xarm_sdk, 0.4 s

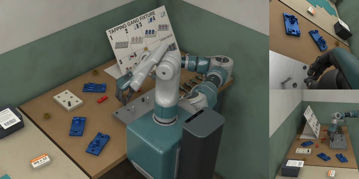R 464 -192 77, 4 7 -100, 26 96 8, 4, tips 16 37 124, 23 57 125, 6 55 125, -10 42 56, -22 42 51. Base. Camera -507 643 1159, 58 -53 -62, -68 -73 0
arm.set_servo_cartesian([464.1, -191.5, 77.3, 175.6, 1.3, 164.7])
arm.set_gripper_position(32)
arm.move_thumb(15.9, 37.4, 124.0)
arm.move_index(23.5, 56.8, 124.7)
arm.move_middle(5.6, 55.3, 125.4)
arm.move_ring(-10.5, 42.2, 56.2)
arm.move_little(-22.0, 42.1, 51.2)
base.move(0.0, 0.0, 0.0)

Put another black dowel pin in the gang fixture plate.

arm.set_servo_cartesian([447.9, -201.9, 66.6, 175.6, 1.3, 164.7])
arm.set_gripper_position(0)
arm.move_thumb(14.9, 41.4, 123.0)
arm.move_index(23.5, 55.8, 124.7)
arm.move_middle(5.6, 52.3, 124.4)
arm.move_ring(-10.3, 41.7, 58.2)
arm.move_little(-21.3, 41.3, 51.8)
base.move(0.0, 0.1, 0.0)
